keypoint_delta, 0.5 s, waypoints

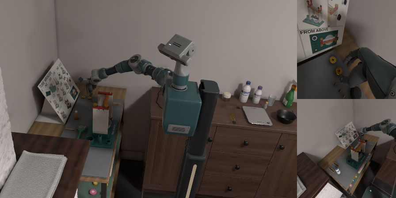R -308 1127 1847, -1 100 1, -41 -1 91, 35, tips 15 22 125, 24 72 126, 6 72 126, -10 40 66, -22 39 59. Base. Camera 1194, 5 52 85, 99 -10 0

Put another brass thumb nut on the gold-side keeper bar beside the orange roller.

R499537499t500500500i500500500m500500500r500500500l500500500 B500500500
